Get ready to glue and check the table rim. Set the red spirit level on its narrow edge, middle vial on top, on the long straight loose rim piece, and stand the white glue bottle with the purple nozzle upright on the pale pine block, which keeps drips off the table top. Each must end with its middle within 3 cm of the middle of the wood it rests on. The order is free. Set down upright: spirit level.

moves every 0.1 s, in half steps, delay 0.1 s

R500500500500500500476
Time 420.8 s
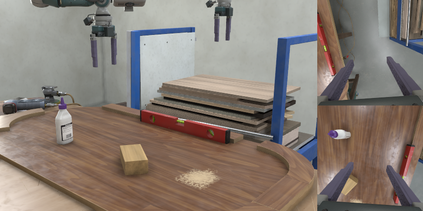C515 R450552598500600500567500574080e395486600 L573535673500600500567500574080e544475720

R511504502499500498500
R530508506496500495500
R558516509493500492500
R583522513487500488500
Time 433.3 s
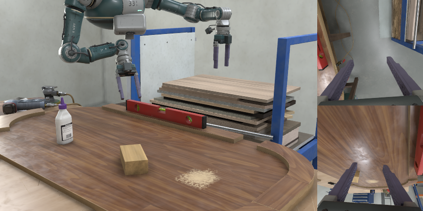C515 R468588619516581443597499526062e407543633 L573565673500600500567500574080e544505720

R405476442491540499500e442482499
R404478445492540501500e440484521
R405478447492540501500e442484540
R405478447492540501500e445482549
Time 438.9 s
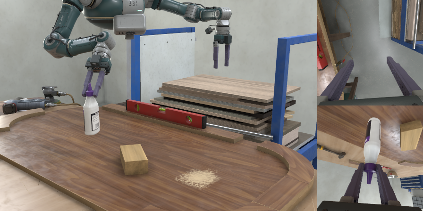C515 R447571550485570431598500479028e407534612 L573565673500600500567500574080e544505720

R598496423500478500500
R598496425500478500500
R598496425499478498500
R589500432501478497500
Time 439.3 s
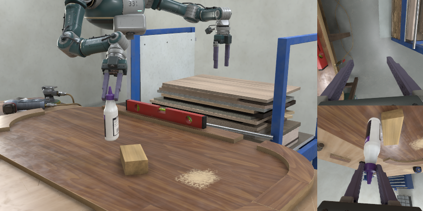C515 R466570534495570429600501494028e423530605 L573565673500600500567500574080e544505720

R577504443501482497500
R552520462500488500500
R527536482500494500500
R509538497500496500500
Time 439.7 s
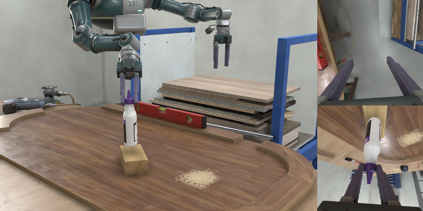C515 R479572524503571429600500504028e435525602 L573565673500600500567500574080e544505720

R503526501
R501514502
hold
hold
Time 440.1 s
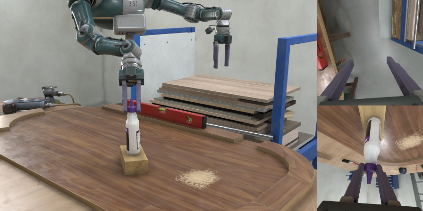C515 R479577524504571429600500505028e436525603 L573565673500600500567500574080e544505720

hold
hold
R500502500
R500504500
R500498500
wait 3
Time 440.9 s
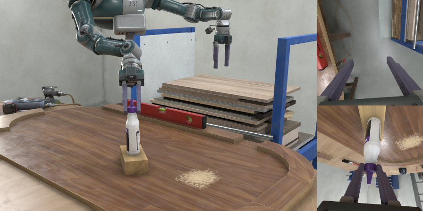C515 R479577524504571429600500505028e436525603 L573565673500600500567500574080e544505720

hold
hold
R500500500500500500520
hold
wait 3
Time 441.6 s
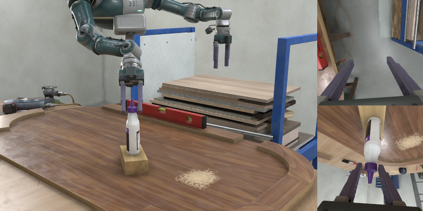C515 R479577524504571429600500505048e436525603 L573565673500600500567500574080e544505720

hold
hold
R499490509
R498480520
R500464536
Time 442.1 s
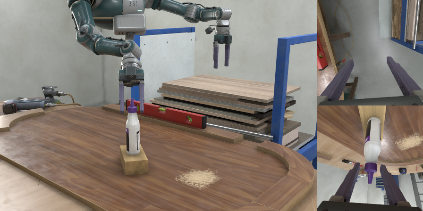C515 R479576525504571429600500505048e434526603 L573565673500600500567500574080e544505720

R498452549500502500500
R497434552
R496424544500502500532
R499422528
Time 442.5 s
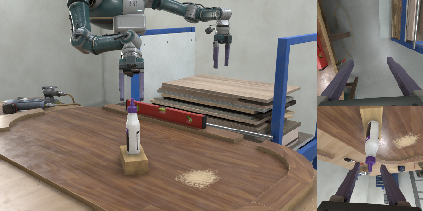C515 R479565534504571429600499504048e429529604 L573565673500600500567500574080e544505720

R500428513
R501444502
R500460500
R500480500
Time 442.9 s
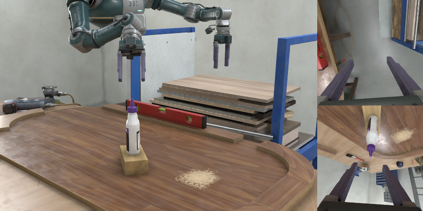C515 R479552536503571429600500504069e430527602 L573565673500600500567500574080e544505720

R500492500
hold
hold
hold
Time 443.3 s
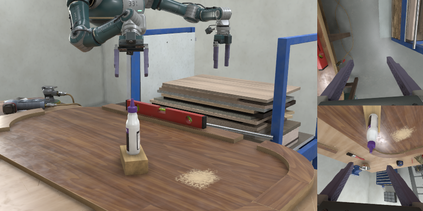C515 R479551536503571429600500504080e430527602 L573565673500600500567500574080e544505720

hold
hold
hold
hold
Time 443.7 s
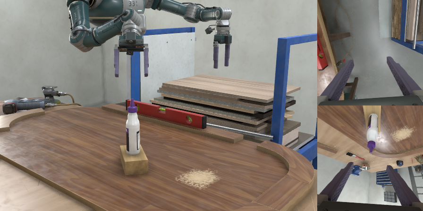C515 R479551536503571429600500504080e430527602 L573565673500600500567500574080e544505720

hold
hold
hold
hold
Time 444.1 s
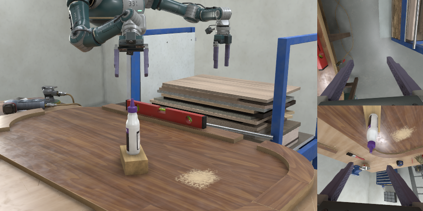C515 R479551536503571429600500504080e430527602 L573565673500600500567500574080e544505720

done
